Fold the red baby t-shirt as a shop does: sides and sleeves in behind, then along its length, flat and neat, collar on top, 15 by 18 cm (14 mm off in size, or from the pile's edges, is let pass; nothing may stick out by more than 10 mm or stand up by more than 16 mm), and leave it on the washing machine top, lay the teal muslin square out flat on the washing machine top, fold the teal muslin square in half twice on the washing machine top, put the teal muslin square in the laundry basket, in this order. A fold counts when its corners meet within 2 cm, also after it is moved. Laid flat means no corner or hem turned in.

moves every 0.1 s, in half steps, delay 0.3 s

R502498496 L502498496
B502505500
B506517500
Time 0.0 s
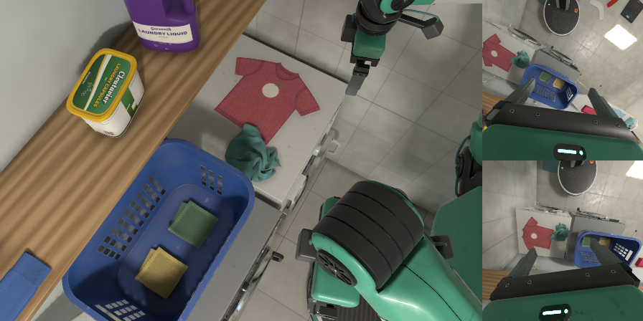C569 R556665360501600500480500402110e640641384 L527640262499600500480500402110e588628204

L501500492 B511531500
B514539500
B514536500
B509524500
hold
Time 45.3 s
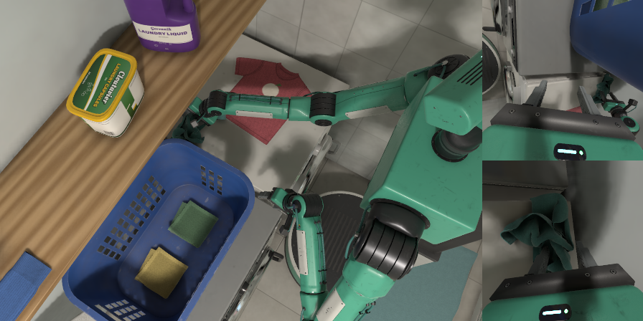C569 R444838422443581512428443539058e569789405 L520827335451582529429443541063e555805230

R540448497499502490500
R544464500501502490500
R548474502501502492497
R553478508503504492500
R557478513503504490500
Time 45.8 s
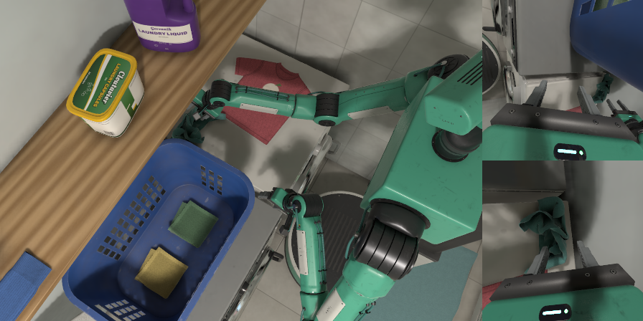C569 R453823421450586512424450541058e573792406 L520827335451582529429443541063e555805230

R561480515503504490500
R563484519501502492500
R564486523501502492500
R566488524503504492497e530518521
R566490524503504492500
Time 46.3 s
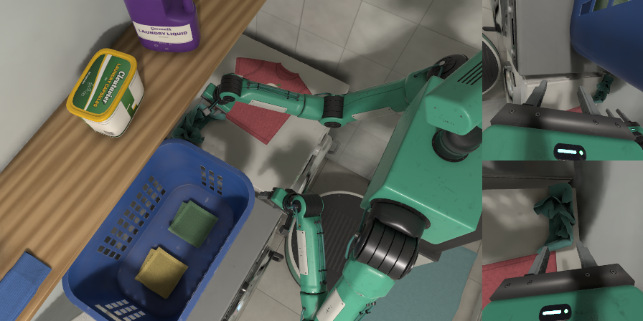C569 R467818423457589516421455542055e581798408 L520827335451582529429443541063e555805230

R564494525501504492500
R560492525501502492500
R558494523501502492500
R554496523502502494500
R547498518502502496500
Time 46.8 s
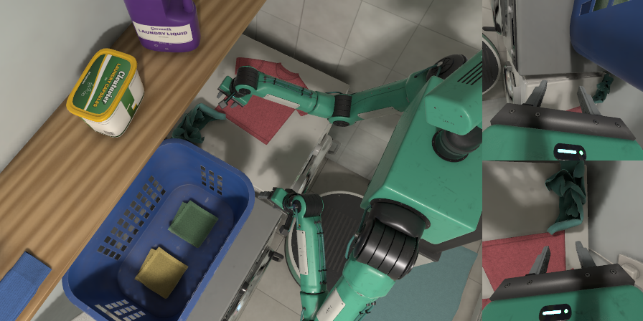C569 R484815430464591518420459544052e590804412 L520827335451582529429443541063e555805230

R529498510500502498497
hold
hold
hold
hold
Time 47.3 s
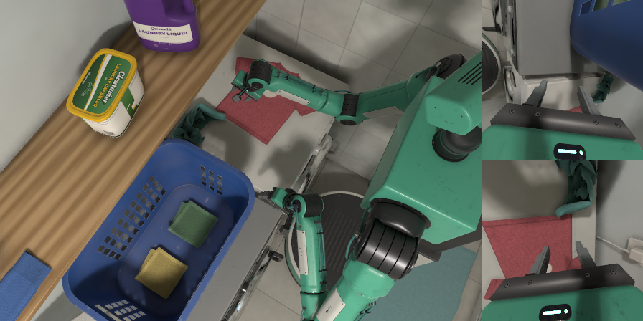C569 R495815434467593519419462545049e595806414 L520826335451582529429443541063e555805230

hold
R515500511500500498500 L507498513498500498500
R528502522 L510498525496502496497
R538504529498502498500e524506520 L511500535497502494500
R544504532496502498500 L511500541497502494500
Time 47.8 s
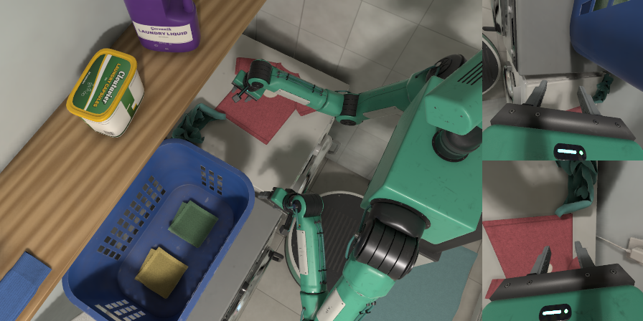C569 R496815436468593520419463545049e596806414 L521826337452583528428444542063e555806231

R547504534496502496500 L512500545495502494500
R547506534496504496497 L512500547495502494496
R549508534496504496500 L510500549493502491500
R553510537496504496500 L508500553493502491500
R555512537496502496500 L505502555493502489500
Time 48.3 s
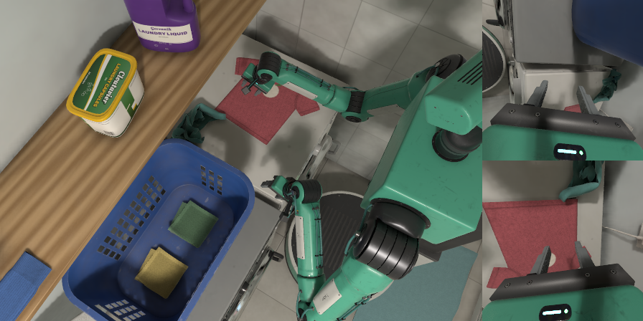C569 R507817444472594517419467548046e603808419 L523827348457587525426450546056e553812246

R555512537496502496500 L505504557493502489496
R557514535496504496500e538504521 L503504558495502490500
R557514535497504494497 L501504560495502490497
R557516535497504494500 L497504560493502489500
R553516533496504496500 L495504560493502489500
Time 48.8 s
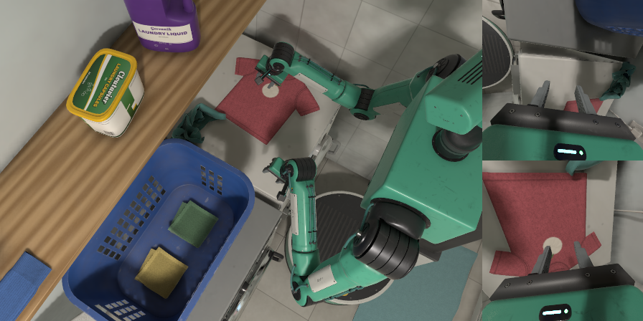C569 R520820453475596515419471551046e613811423 L524828362465591521423459550052e550816266

R554518529494504496500 L495504558493504489500
R552518526495504494500 L493504558493504489495
R552518524497504492500 L491506557493502489500
R548518522495504492497 L489508557493502489500
R547520520495502492500 L487510555493502487500
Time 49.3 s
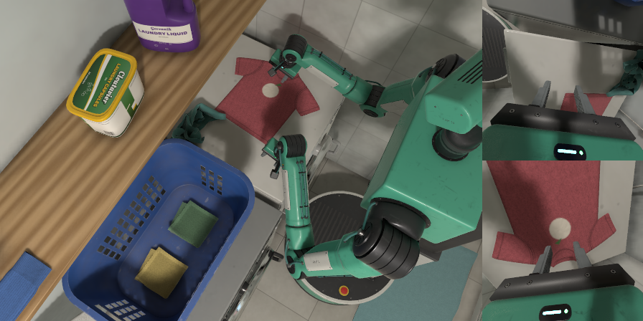C569 R534826462481597512419477555043e623812425 L523829378475596515421471554044e547815286

R545520518495502490500 L484512553493502487497
R541520513493502489500 L482516551493502487500
R539522513493502489500 L480518550493502487500e493478564
R535522511495502492500 L478518546493502487500
R533520509495502492497 L478518544495502490500
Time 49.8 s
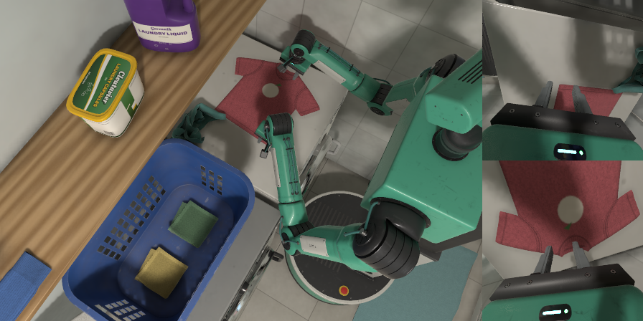C569 R546831468489599507419487557040e630812427 L519833394486599508420484557041e543811303

R532518507495502492497 L479516540495502490500
R528518506497502492500 L479516536495502492497
R524516504497502492500e511496511 L481514533497500492500
R520514502497502494500 L484512527497500494500
R512506499 L491506515
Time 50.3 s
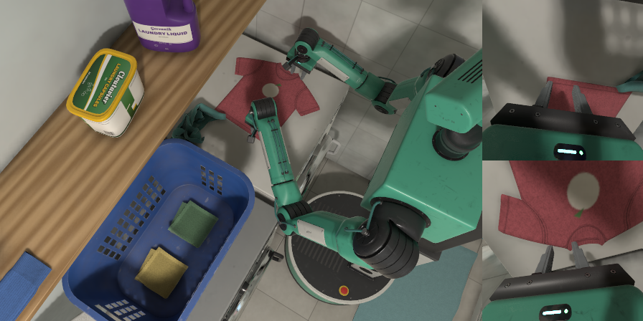C569 R554838471498600502420497559037e634812428 L512839407497600501420497560038e540804317

hold
hold
hold
R500498498
hold
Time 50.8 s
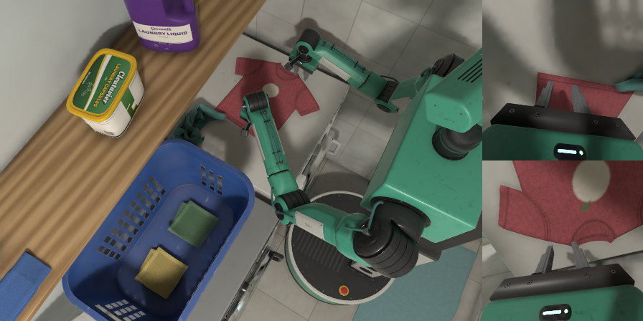C569 R556840471500600500420500560037e636812429 L511840410500600500420500560038e539801322

hold
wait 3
R500496496 L500498496
R498496496 L498498496
hold
R500498496
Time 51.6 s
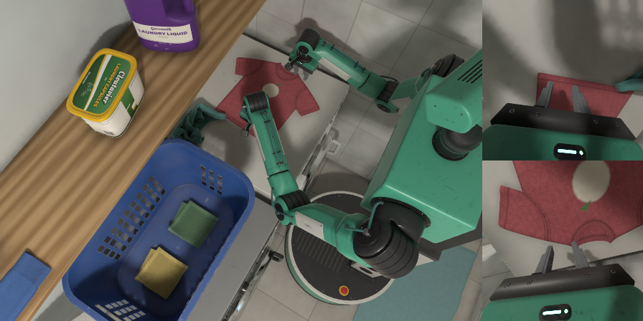C569 R556840471500600500420500560037e636812429 L510840410499600500420500560038e539801322

hold
hold
R500508496 L504506498
R500518494 L508518501
R500526494 L512526503500500498500
R502526494 L512528503
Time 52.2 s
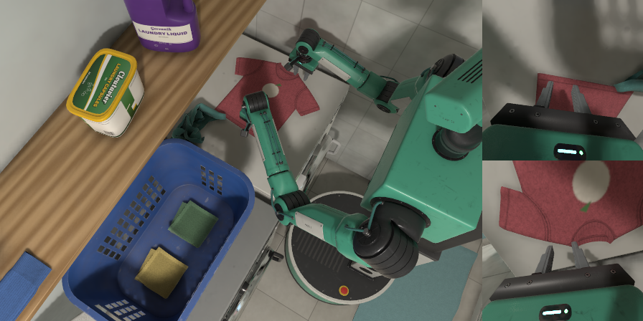C569 R556840471500600500420500560037e635812429 L510840410499600500420500560038e539801322

R502526494 L510526503
R502522494 L510522501
R500512496 L506512500
hold
hold
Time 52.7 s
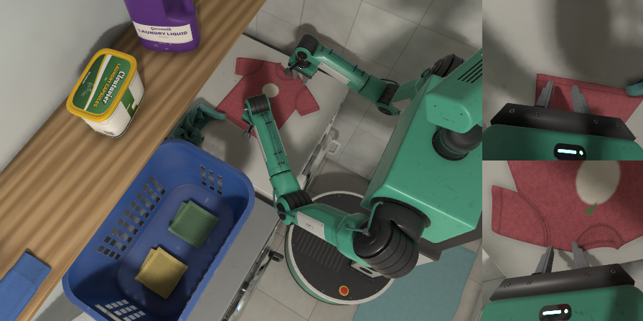C569 R556848470500600500420500560037e637813427 L513848411500600500420501560038e541802322

hold
Re489502491
Re472510470
Re458516452
Re452516446
Re450512446
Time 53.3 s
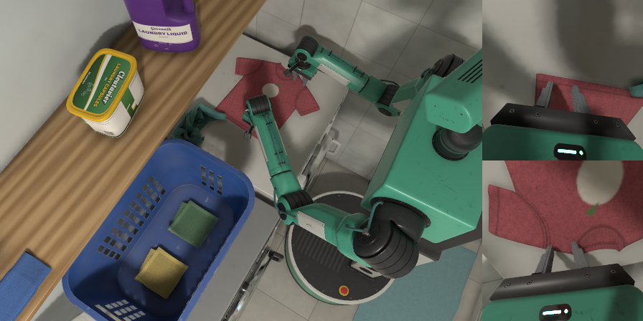C569 R556848470500600500420500560037e635814424 L513848411500600500420500560038e541802322

R500498496e457506458
Re474502478
hold
hold
hold
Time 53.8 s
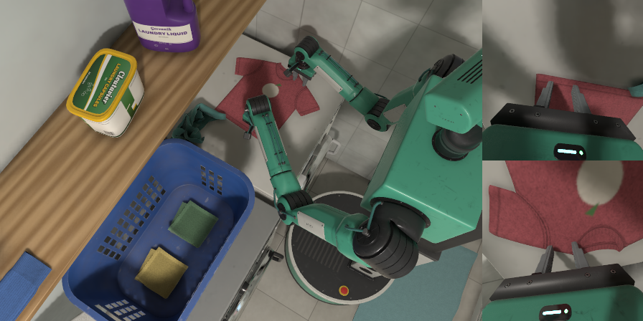C569 R556848470500600500420500560037e625817412 L513848411500600500420500560038e541802322

hold
R500498496 L500500496
R500502496 L502506498
R502506496 L502510498
R502506498 L502512500
R502506498 L502512500
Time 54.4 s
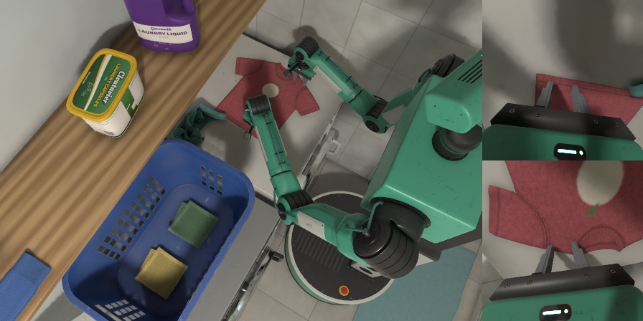C569 R556848470500600500420500560037e625817411 L513849411500600500420500560038e541802322

R500504498 L502508498
R500504498 L500504498
R500502498 L500504496
R500504498 L500504496
R500504498
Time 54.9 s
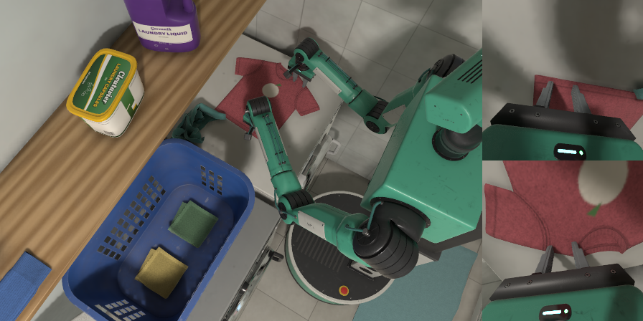C569 R556850470500600500420500560037e625817411 L513852411500600500420500560038e542802322

R500504496 L500504498
R500506496
L500506496
hold
R500504498498498498500 L500504496
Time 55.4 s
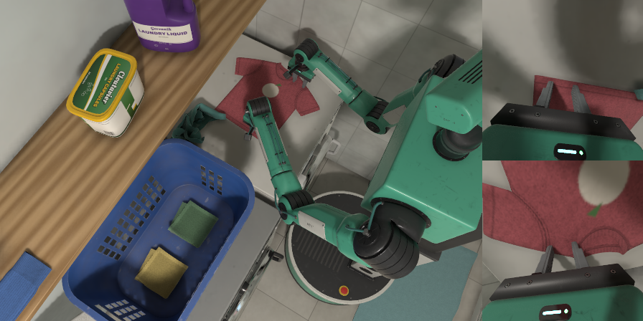C569 R556851470500600501420499560037e625817411 L513852411500600500420500560038e542802323

hold
hold
R502504496
L500506498
hold
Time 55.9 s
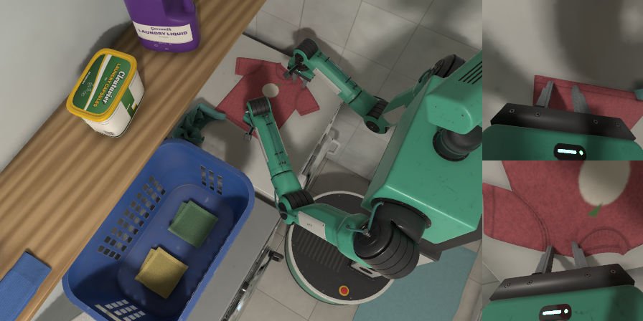C569 R556851470500600500420500559037e625817411 L513852411500600500420500560038e542802323

hold
hold
R500504496500500500496 L500504496500500500495
hold
hold
L500506496
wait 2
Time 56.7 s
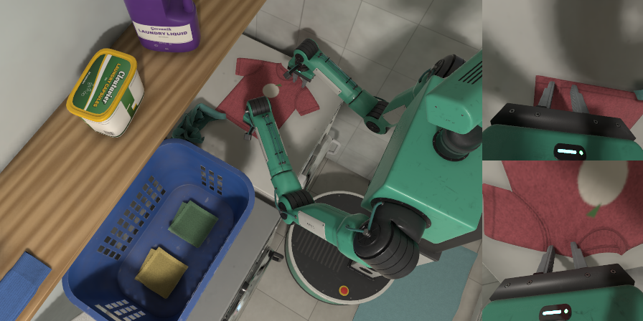C569 R556851470500600501420499559033e625817411 L513852412500600500420500560033e542802323

L500504496
hold
hold
L500506496
hold
hold
L500504496
R502506496
hold
R502504496 L500506496
hold
hold
hold
L500504496
hold
hold
L500506496
hold
hold
L500504496
R502506496
hold
R502504496 L500506496
hold
hold
hold
L500504496
hold
R502506496
L500506496
R502504496
hold
hold
L500504496
hold
R502506496
hold
R502504496 L500506496
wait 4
L500504496
R502506496
R502506496498500498495 L500506496500500500495
R502504496
hold
hold
L500504496
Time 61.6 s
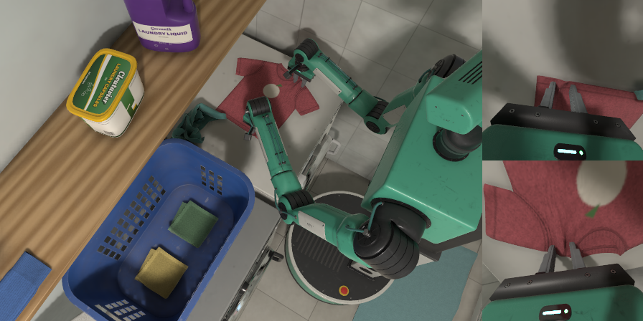C569 R556851470500600500420500559028e625817411 L513852412500600500420500560028e542802323

hold
hold
hold
L500506496
hold
R502506498
hold
hold
R502504496
L500504496
hold
hold
L500506496
hold
R502506498
L500504496
hold
R502504496
L500506496
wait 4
R502506498 L500504496
hold
R502504496
L500506496
hold
hold
hold
L500504496
R502506498
hold
R502504496 L500506496
hold
hold
hold
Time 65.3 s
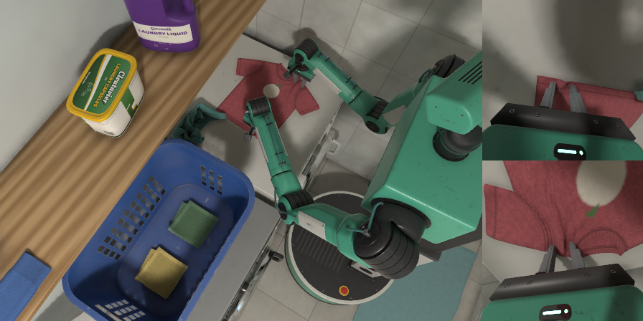C569 R556851470500600500420500559028e625817411 L513852411500600500420500560028e542802323

hold
R502506498 L500504496
hold
R502504496
L500506498
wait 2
L500504496
R502506498500500500495 L500504496500500500495
L500506496
R502504496500500498497
hold
R502504496500500498497 L500506496500500500495
R502506496
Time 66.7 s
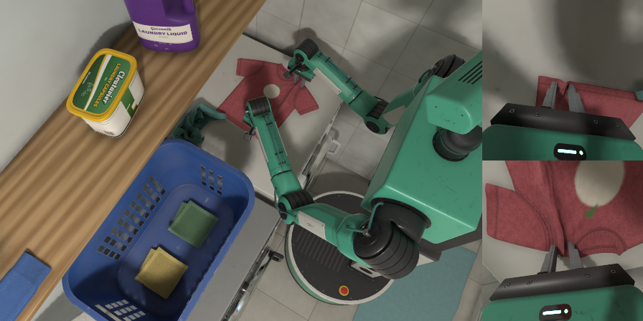C569 R556851470500600501420499559021e625817411 L513852412500600500420500560023e541802323

R502504496498500500495 L500506496500500500495
hold
L500504496500500500497
R502506498
R502506498500500498496 L500506496500500500497
